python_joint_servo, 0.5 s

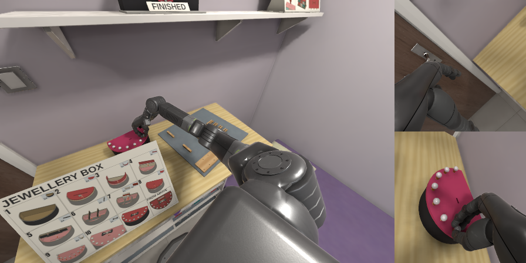R joints 52 29 -32 66 61 -68 -30, 621 -240 99, 2 0 -100, 75 66 2, 3, tips 15 37 124, 24 53 125, 6 57 125, -10 43 56, -22 41 51. L joints 86 40 -57 45 82 -74 -27, 657 377 281, -1 0 -100, -89 45 1, 96, tips 15 13 123, 23 -104 125, 6 -106 126, -10 -40 66, -21 -39 59. Torso joints 314. Base. Head -47 43. Camera 61 -60 629, 48 -54 -70, -73 -68 2
right.servo_j([0.907, 0.513, -0.563, 1.146, 1.067, -1.194, -0.517])
right.gripper.move(0.003)
right.move_thumb(0.015, 0.037, 0.124)
right.move_index(0.024, 0.053, 0.125)
right.move_middle(0.006, 0.057, 0.125)
right.move_ring(-0.010, 0.043, 0.056)
right.move_little(-0.022, 0.041, 0.051)
left.servo_j([1.497, 0.695, -0.999, 0.783, 1.427, -1.293, -0.466])
left.gripper.move(0.096)
left.move_thumb(0.015, 0.013, 0.123)
left.move_index(0.023, -0.104, 0.125)
left.move_middle(0.006, -0.106, 0.126)
left.move_ring(-0.010, -0.040, 0.066)
left.move_little(-0.021, -0.039, 0.059)
torso.move(0.314)
base.move(0.000, 0.000, 0.000)
head.move(-0.826, 0.755)

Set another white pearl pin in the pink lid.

right.servo_j([0.878, 0.512, -0.560, 1.131, 1.073, -1.168, -0.539])
right.gripper.move(0.000)
right.move_thumb(0.015, 0.055, 0.117)
right.move_index(0.022, 0.046, 0.122)
right.move_middle(0.006, 0.046, 0.120)
left.servo_j([1.500, 0.687, -1.000, 0.770, 1.426, -1.292, -0.472])
left.move_index(0.023, -0.105, 0.125)
